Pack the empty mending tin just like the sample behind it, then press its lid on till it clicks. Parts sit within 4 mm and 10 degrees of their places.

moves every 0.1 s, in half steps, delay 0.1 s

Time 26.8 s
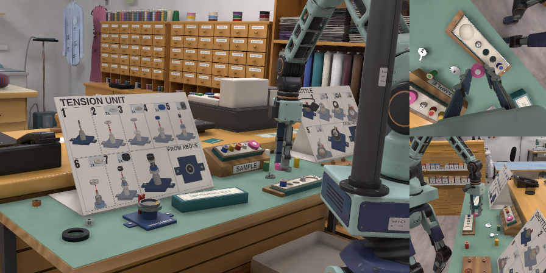C511 R567583597500600500527500404036e584453535

R549500512500466500500
R549500512500468500500
R547502512500468500500
R547504512502466499500
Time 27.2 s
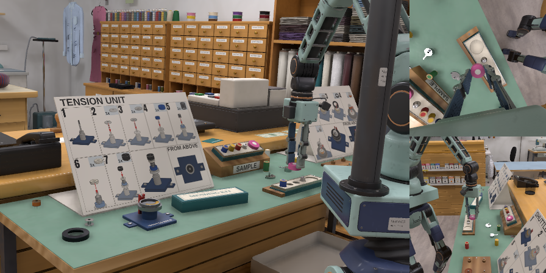C511 R577583600500600500551500414036e590452537

R549506514502466499500
R547508512500470500500
R540518510500482500500
R529524507
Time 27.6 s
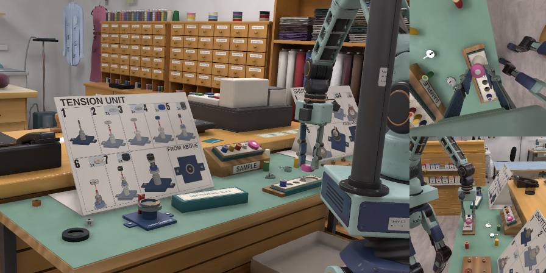C511 R588586602500600500568500426036e596453540

R515520502
R504510501
hold
hold
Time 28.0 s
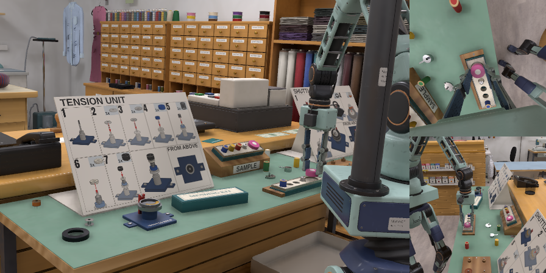C511 R590588603500600500568500426036e596454542

hold
R500502500
R501506502
R501508502
R501508502
R500508500
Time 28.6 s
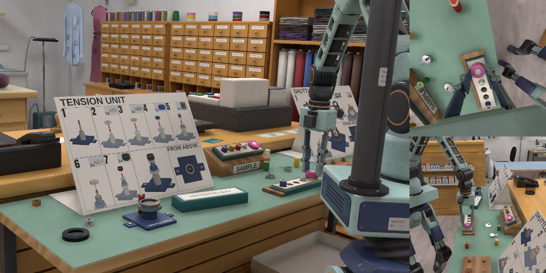C511 R590590603500600500568500426036e596455543

R500508500
R500508500
R500508500
R500508500
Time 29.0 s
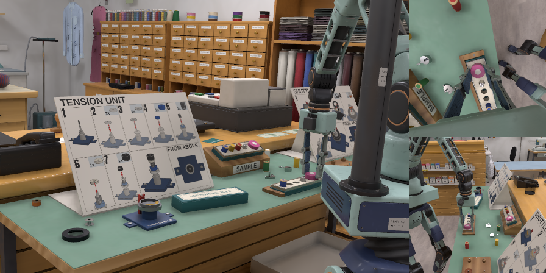C511 R590592603500600500568500426036e596456544

hold
R500500500
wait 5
R500500500500500500513
hold
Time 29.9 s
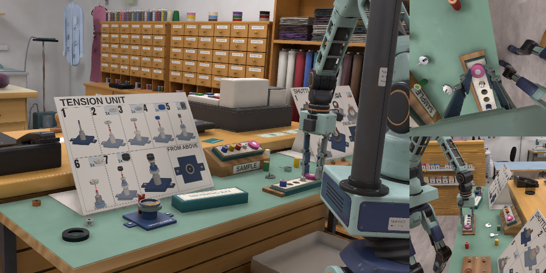C511 R590592603500600500568500426041e596456544

hold
hold
hold
hold
R500482500
